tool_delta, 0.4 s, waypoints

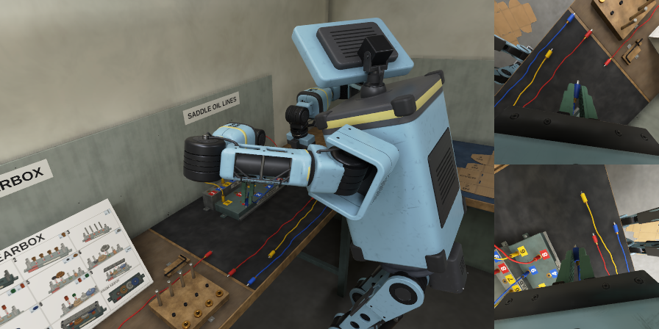R 191 587 1217, 14 98 14, 66 2 -75, 11. L -46 579 918, -15 97 -21, -98 -12 17, 11. Base. Camera 760, -3 44 90, 100 8 0

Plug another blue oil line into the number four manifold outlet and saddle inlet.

R480511466491472527489 L472480468506485452489 B500500500
